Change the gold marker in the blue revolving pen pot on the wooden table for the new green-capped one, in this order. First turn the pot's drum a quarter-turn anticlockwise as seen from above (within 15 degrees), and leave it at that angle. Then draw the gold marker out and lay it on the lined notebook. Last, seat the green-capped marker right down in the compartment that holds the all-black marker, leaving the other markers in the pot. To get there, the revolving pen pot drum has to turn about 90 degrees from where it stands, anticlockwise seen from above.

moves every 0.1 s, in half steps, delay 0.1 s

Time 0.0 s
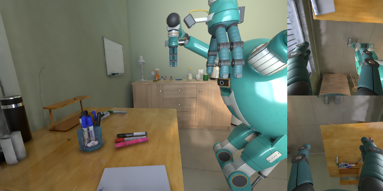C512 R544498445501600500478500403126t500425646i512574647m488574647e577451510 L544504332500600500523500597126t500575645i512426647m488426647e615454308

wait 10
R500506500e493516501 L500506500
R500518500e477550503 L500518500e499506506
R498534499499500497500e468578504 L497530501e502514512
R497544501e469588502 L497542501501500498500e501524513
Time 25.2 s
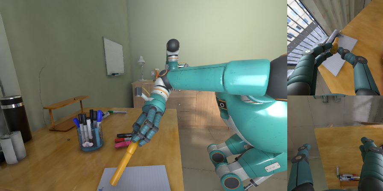C512 R544530445501600500478500402126t500425646i512574647m488574647e561506509 L491548334450563441449534579009t500513646i512485647m488489646e569509312

L522544499
L528544501500502500500
L527546499
L523546497
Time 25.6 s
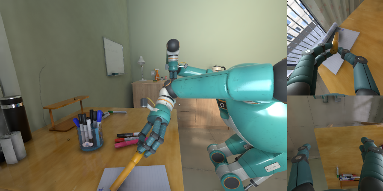C512 R544530445501600500478500402126t500425646i512574647m488574647e561506509 L496558335448562441451535580009t500513646i512486646m488489646e571510310

L515542496
L511536494t500488495i500509498
L509528495
L505520498
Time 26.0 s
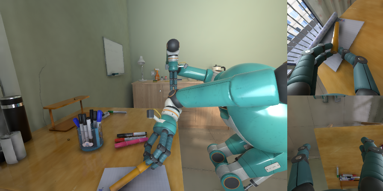C512 R544530445501600500478500402126t500425646i512574647m488574647e561506509 L500567334448562441451535580010t500514646i512486645m488488647e572511309

L501512498
hold
hold
R488502502499500502500t500504500i500496500m500496500e503496508 Lt500491496i500507498m500505497
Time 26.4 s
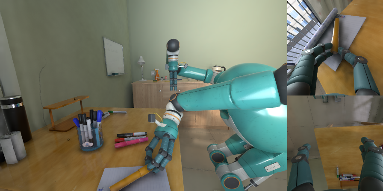C512 R544530445501600500478500402126t500425646i512574647m488574647e561506509 L501570333448562441451535580010t500514646i512486646m488488647e572511309

R473506506495502502500t500512500i500488500m500488500e506490516 Lt500497499i500502500m500502499
R453510512490502502500e509486524 Lt500501500i500499500m500499500
R436514516488502503500t500510499i500490499m500490499e513484530 L500500500t500502500i500498500m500498500
R420518520486502507500t500507499i500490499m500490499e513480525 L502496501t500504500i500497500m500497500
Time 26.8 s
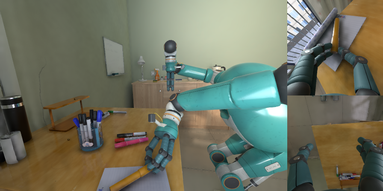C512 R538532446500600496477496403111t500435646i512563647m488563647e562504512 L500570333448562441451535580012t500514646i512484646m488486647e572511309

R410522522485502509500t500506500i500489500m500489500e506500520 L504488502t500505500i500497500m500496500
R405524524486502511500t500506500i500488500m500488500e498516510 L506474507504498502500t500513499i500488500m500489499
R405530522489502515500t500506500i500487497m500487497 L505460513507494503500t500510499i500491500m500491499
R408534521495502517500t500507500i500488494m500488494 L501450527519486511500t500506499i500496500
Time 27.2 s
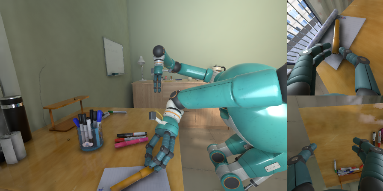C512 R519536451495599485476484404091t500443646i512551647m488551647e563503516 L501567334449563442451534580023t500521646i512480646m488481647e573510309

R411536520496502518500t500508500i500487487m500487487 L497444542532476516500t500501500
R411538520501502518500t500509499i500488487m500488487 L491442557547464523500
R411540520503502519500t500509495i500489490m500489490 L484442567556456527500e472490520
R412544516506502520500t500510492i500490496m500490496 L482442571559452525500e471484522
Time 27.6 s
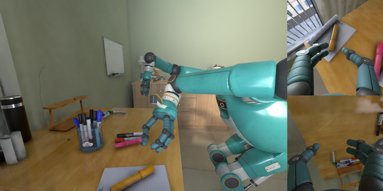C512 R499544455482597483477479405064t500452645i512534635m488534635e561509513 L501555343450570449435509575034t500527645i512475646m488475646e571508311

R414546517509502519500t500510488 L482442571559452524500
R414548517513500521500t500512488i500495500m500495500 L482444571563450521500
R417548516515498520500t500510492 L483448569562450518500
R426544514514498517500t500507496 L483448569562450514500
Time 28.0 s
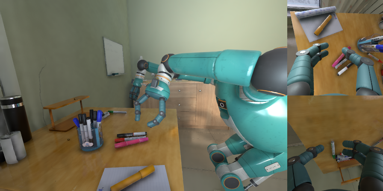C512 R479554459469594489479482404041t500466633i512524631m488524631e559514505 L497543359453582467415468541034t500526646i512475646m488475646e565506316

R439538510513500515500t500505499 L485450570561450509500
R456528507510500511500t500495503i500498499m500498499 L484450572565448506500
R473518501508500508500t500503500i500500499m500500499 L485454570565448502500
R487508501i500501500m500501500 L485454570563450497500
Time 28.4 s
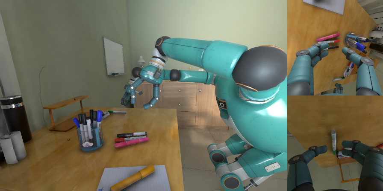C512 R466562462460591497482489402033t500472630i512523631m488523631e557518493 L494532375455589490412455486034t500526646i512475646m488475646e559504321

Ri500501500m500501500 L487456571562450492500
L487458571563450486500e485492520
L488460569563452481500
L487460571562454477500
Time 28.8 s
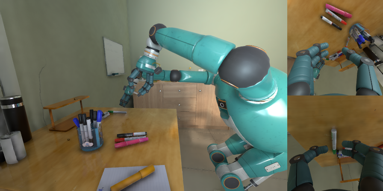C512 R464563463458591499482490402031t500475629i512523630m488523630e557518491 L491522391460590518425479438034t500526646i512475646m488475646e554502326

L487464571561456474500
L486466568558460471500
L489470561554464471500
L492476544541474476500
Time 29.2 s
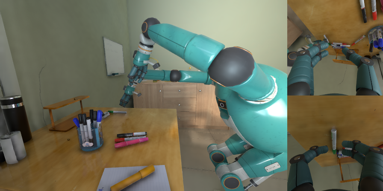C512 R464563463458591499482490402030t500475629i512523630m488523630e557518491 L489514407468583546450527417034t500526646i512475646m488475646e550503331

L495486531524484484500
L498494514511492494500
hold
hold
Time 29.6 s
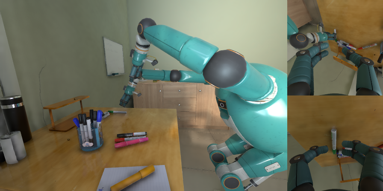C512 R464563463458591499482490402030t500475629i512523630m488523630e557518491 L488510415470575559467549420034t500526646i512475646m488475646e549504333

R496512500500498500500
R491524500499498502500 L500500500
R488534502501496503500
R488536502501496503500
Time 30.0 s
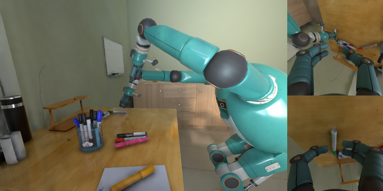C512 R463565463457590498483490402030t500475629i512523630m488523630e557520491 L488510415470575559467550420034t500526646i512475646m488475646e549504333

R493536501
R497532501
R498526499
R500520500
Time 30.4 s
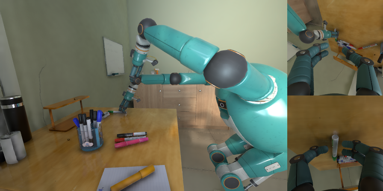C512 R461573463456590498484490402030t500475629i512523630m488523630e557524490 L488510415470575559467549420034t500526646i512475646m488475646e549504333

R500514500
R500508500
Ri500500501 L500500500501500498500
hold
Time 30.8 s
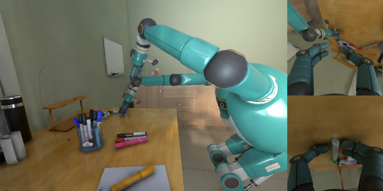C512 R461575463456590498484490402030t500476629i512523629m488523630e557525490 L488510415470575559467549420034t500526646i512475646m488475646e549504333

Ri500500502
hold
Rt500504501i500497502m500496501
Rt500505500i500496501m500495500
Ri500496501
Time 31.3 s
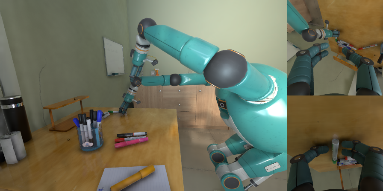C512 R461575463456590497484490402027t500478630i512522630m488522631e557525490 L488510415471575559467550420034t500526646i512475646m488475646e549504333

R501506503t500503500i500495501m500495500
Rt500502500m500495500
Rt500502500i500496501m500495500
Rt500503500i500496501m500495500
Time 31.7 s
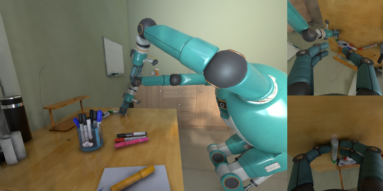C512 R461575462456590497485489402019t500481630i512519630m488516631e557525490 L488510415471575559467550420034t500526646i512475646m488475646e549504333

Rt500503500i500496501m500495500
Rt500504500i500496501m500495500
R500506504t500504500i500496501m500495500
Rt500499500i500496501m500500499
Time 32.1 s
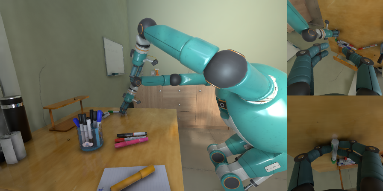C512 R461575462456590497485490402012t500485630i512516630m488511631e557525490 L488510415471575559467550420034t500526646i512475646m488475646e549504333

R500506504t500500499i500500501m500499499
Rt500502498i500499500m500497498
Rt500505497i500498499m500496498
Rt500506497i500496499m500495498
